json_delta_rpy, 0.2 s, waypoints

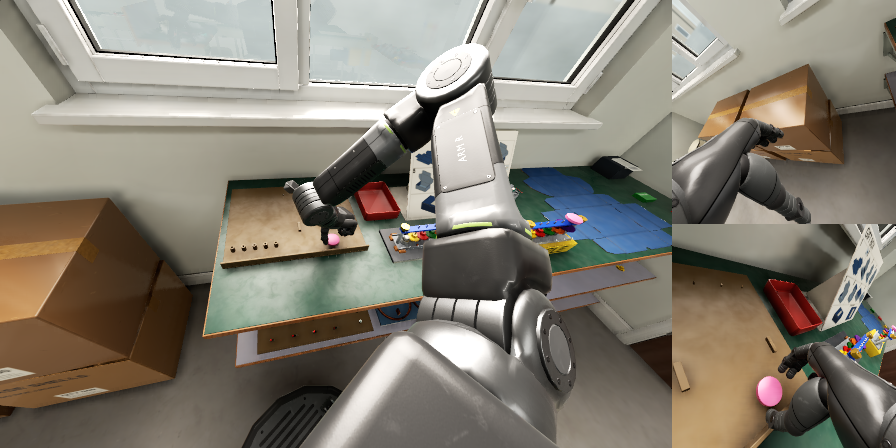R 390 -400 47, 0 0 -100, -1 -100 0, 52, tips 15 13 124, 24 80 125, 6 80 125, -10 40 66, -22 39 60. L 452 242 247, 0 0 -100, -100 0 0, 96, tips 15 12 123, 21 -106 124, 4 -106 125, -13 -107 122, -28 -104 102. Base. Head -46 41. Camera 123 -60 558, 42 -54 -73, -71 -70 10

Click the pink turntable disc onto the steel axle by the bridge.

{"right": {"position": {"x": 5.0, "y": 0.0, "z": -12.0}, "thumb": {"thumb_x": 0.2, "thumb_y": -0.6, "thumb_z": 0.0}, "index": {"index_x": 0.1, "index_y": -0.8, "index_z": 0.5}, "middle": {"middle_x": 0.0, "middle_y": -0.1, "middle_z": 0.0}, "ring": {"ring_x": -0.1, "ring_y": 0.0, "ring_z": -0.3}, "little": {"little_x": 0.4, "little_y": 0.5, "little_z": -0.4}}, "left": {"position": {"x": 0.1, "y": -0.2, "z": 0.0}}}
